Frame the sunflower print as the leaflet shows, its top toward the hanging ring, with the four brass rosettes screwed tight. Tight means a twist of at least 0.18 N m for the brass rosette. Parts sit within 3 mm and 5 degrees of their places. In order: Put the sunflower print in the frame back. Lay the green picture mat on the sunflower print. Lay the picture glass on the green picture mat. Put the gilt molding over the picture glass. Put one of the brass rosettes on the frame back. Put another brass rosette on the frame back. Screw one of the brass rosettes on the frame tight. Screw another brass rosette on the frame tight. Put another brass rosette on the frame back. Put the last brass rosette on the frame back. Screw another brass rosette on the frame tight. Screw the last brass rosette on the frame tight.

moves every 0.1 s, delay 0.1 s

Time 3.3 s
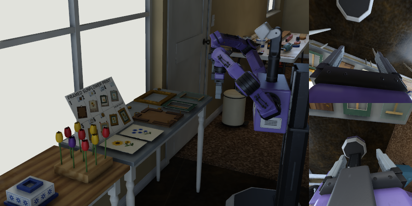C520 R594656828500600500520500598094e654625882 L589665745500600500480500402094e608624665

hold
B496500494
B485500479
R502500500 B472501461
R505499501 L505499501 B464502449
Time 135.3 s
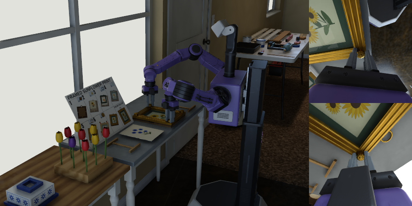C520 R492711830499600499401499486024e564629864 L523712765500600500551500414024e537639685

R499503501501569499500 L499501500499568500500
R499503501500568499500 L499501500499568499500
R499503501500565499500e501494486 L499501500499565499500
R499503501500550499500 L499501500499549500500
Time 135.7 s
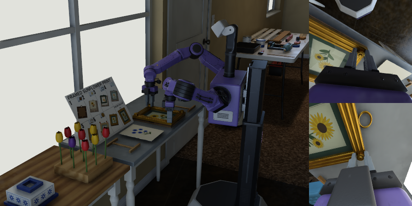C520 R492711830499600500419500558024e565628861 L523712765500600500477500403024e537638685

R499503501500528499510 L499501500500527500510
R499503501500491500500 L499501500500490500500
R500503501500460500500 L499501500500459500500
R501501500500439500500 L500501500499439501500e497505499
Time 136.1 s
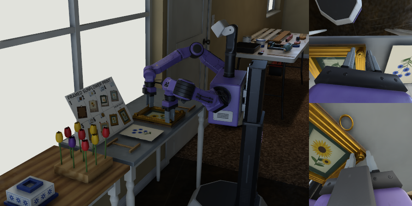C520 R492712830500600500441500581034e565627860 L523712765500600500448500414034e537638685

R501500500500433500500 L501500500499433501500
R500500500500432500500 L500500500500432500500
R500501500500433500500 L500500500501432500500
R500501500500433500500e499505508 L500500500500432500500
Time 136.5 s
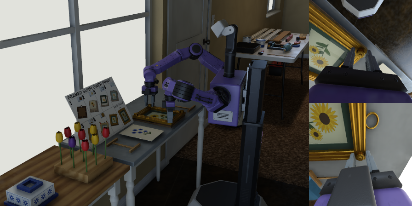C520 R492712830500600500401500510034e564630864 L523712765500600499529499404034e537640684

R500500500500433500500 L500501500500432501500
R500500500500432501500 L500501500500432501500
R500500501500432501500 L500501500500433501500
R500501500500432500500 L500500500500433500500
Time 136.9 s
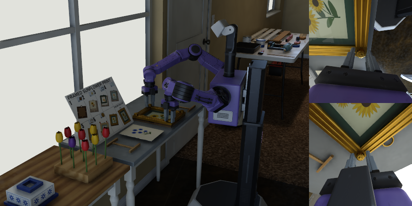C520 R492712830500600500420500440034e564631866 L523712765500600499587500450034e536640684

R500500500500432500500 L500500500500432500500
R500500500500433500500e499504504 L500500500500432500500
R500500500499433500500 L501501500500432501500
R500501500500432500500 L501501500500433501500
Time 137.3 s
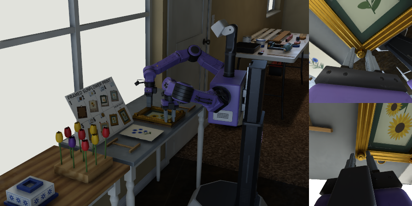C520 R492712830500600500504500400034e563634869 L523712765500600499590500543034e536642684

R500501500500432500500 L500501500500432501500
R500501500500432501500 L500500500500432500500
R500501500499433500500 L500500500500432500500
R500500500499432500500e500503502 L500500500500433500500
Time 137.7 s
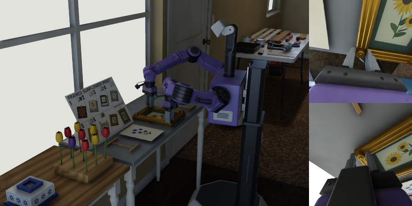C520 R492712830500600500572500430034e563636871 L523712765500600499536501593034e536642684

R500500500500432500500 L500501500500433501500
R500500500500432500500 L500501500500432501500
R501501500500433500500 L500501500500432501500
R500501500500433500500 L500500500500432500500
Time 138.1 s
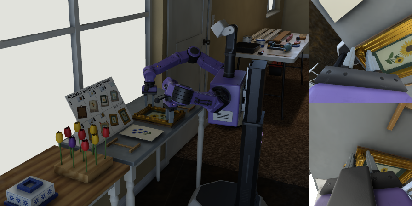C520 R492712830500600500600500509034e562637872 L523712765500600500453500588034e535644683

R500501500500432500500 L500500501500433500500
R500500500500432500500 L500500501500432500500
R500500500499435500500 L500501500500435500500
R500501500499451500500e500500501 L501501500500451500500
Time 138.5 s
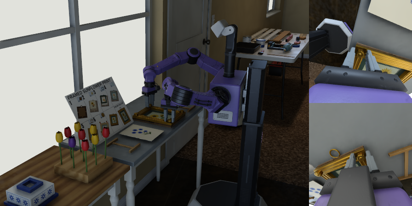C520 R492712830500600500558500582034e562639873 L523712765500600499402500522034e535645683

R500501500500469500500 L501501500500469500500
R500500500500486500500 L500500500500486500500
hold
R500501500500499500500
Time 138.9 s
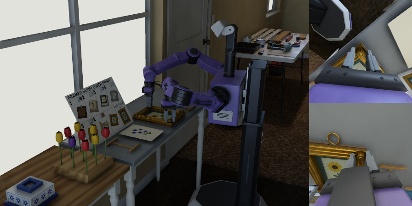C520 R492712830500600500514500599034e562639873 L523712765500600499403500474034e534646683

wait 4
L501501500
hold
L501500500
hold
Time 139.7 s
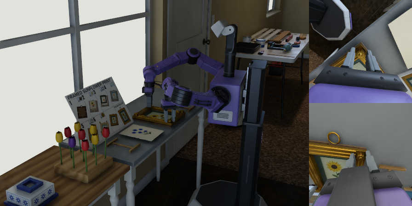C520 R492712830500600500513500599034e562639873 L523712765500600499404500473034e535646683

hold
R500500500500524500479 L500501500500524500479
R500500500500548500500 L500501500500548500500
R500500500500565500500 L500501500500564500500
R500501500500567500500 L500501500500567500500
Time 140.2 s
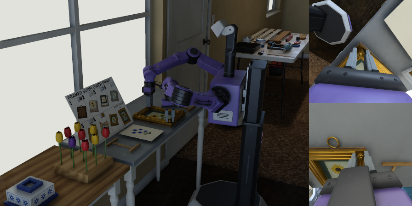C520 R492712830500600500547500588024e562638873 L523712765500600499400500510024e535645683

R500501500500568500500 L500501500500568500500
R500501500500568500500e500495495 L500501500500568500500
R500501500500568499500 L500501500500568499500
R500501499500568499500 L501501500500568499500
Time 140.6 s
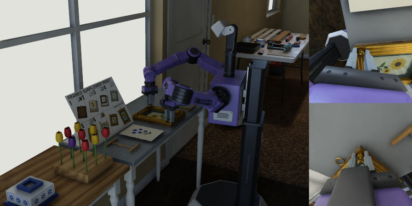C520 R492712831500600499595500532024e562638873 L523712765500600499434500575024e535644683

R499501499500568499500 L500501500500568499500
R499501500500568499500 L500501500500567500500
R499501500500568499500 L500501500500567500500
R499501500500568500500e501494494 L500501500500568500500
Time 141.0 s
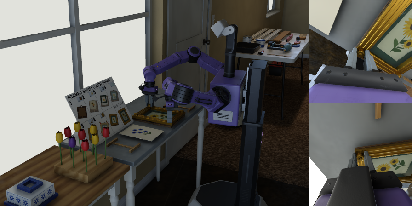C520 R492712830500600499586500449024e563636871 L523712765500600500514500599024e536642684

R499501500500567500500 L500501500499568500500
R499501501500567500500 L500501500499568500500
R499501501500568499500 L500501499499568499500
R499501501500568499500 L500501499500568499500
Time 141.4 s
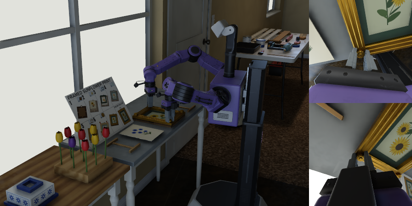C520 R492712830500600499518499402024e563634869 L523712765500600500584501554024e536641684

R499501502500568499500e501493493 L500501499500568499500
R499501502501568500500 L500501499500567499500e500500500
R499501502501568500500 L500501499499567500500
R499501502501568499500 L500501499499567500500
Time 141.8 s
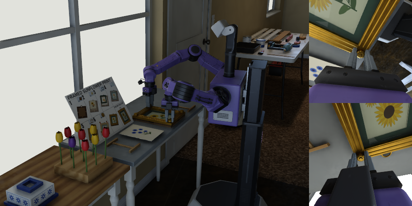C520 R492712830500600499429499430024e564632866 L523712765500600500592500461024e537640684

R500501503501568499500 L500501499499568500500
R500501503501568499500 L500501499499568499500
R500501503501568499500 L500501499499568499500
R500501503501568499500e501492487 L500501499499568499500
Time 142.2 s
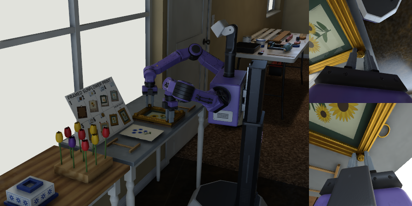C520 R492712830499600499400499509024e564630864 L523712765500600500531500405024e537639684

R501501503501568498500 L500501499499568500500
R501501503500565498500 L500501499499565500500
R501501502500550499500 L500501499499549500500
R501501502500527499510 L500501500499527500510
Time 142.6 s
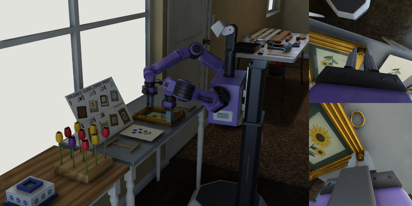C520 R492712830500600499433500574024e565627860 L523712765500600500458500409024e537638685

R501501502500490500500 L500501500499490500500
R500500500500459500500 L500500500500459500500
R500500500500439500500e499506508 L500500500500439500500
R500500500500433500500 L500500500500433500500
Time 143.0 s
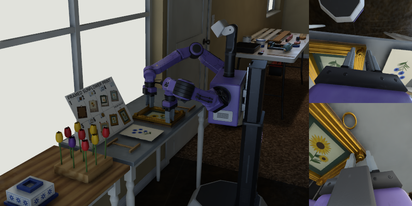C520 R492712830500600499434500575034e565628861 L523712765500600500456500410034e537638685

R500500500500432500500 L500500500500432500500
R500500500500432501500 L500500500500432501500
R500500501500432501500 L500501500500432501500
R500501500500432500500 L501501500500432500500
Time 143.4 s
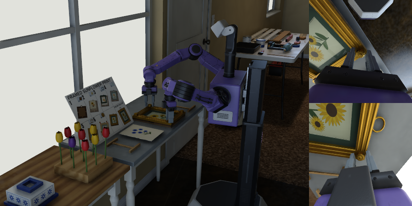C520 R492712830500600499400500500034e564630864 L523712765500600500539500408034e537639685

R500501500500433500500e498505505 L500500500500432500500
R500501499500433500500 L500500500500432500500
R500500500500433501500 L500500500500432501500
R500500500500432501500 L501501500500433501500
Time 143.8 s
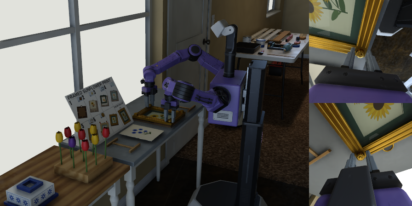C520 R492712830500600500435500424034e563632867 L523712765500600499595500470034e537640685

R500500500500432500500 L500500500500433500500e498507498
R501501500500432500500 L500500500500432500500
R500501500500432500500 L500500500500432500500
R500500500499432500500e500503504 L500501500500432501500
